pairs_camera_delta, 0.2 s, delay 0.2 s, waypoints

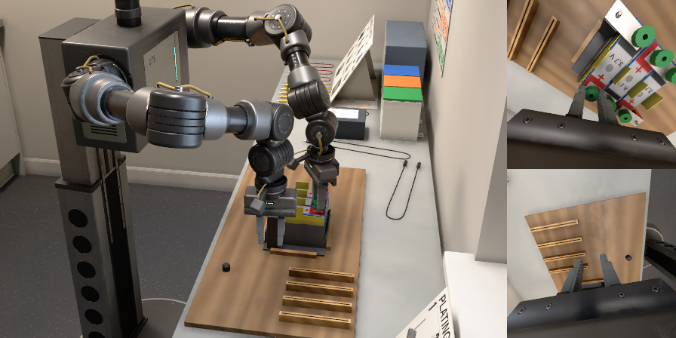R 38 155 1437, 1 88 47, -99 -5 11, 31. L 167 84 1657, 1 88 47, -26 -46 85, 22. Base. Camera 1009, -1 -88 -48

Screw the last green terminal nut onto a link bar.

R: position x=+1 y=+0 z=+1 rotation rx=+0.3 ry=-0.2 rz=+0.0 | L: position x=+0 y=+0 z=+0 rotation rx=+0.5 ry=+3.1 rz=+1.8 grip=-22 | base forward=+0 left=+0 turn_left=+0.0
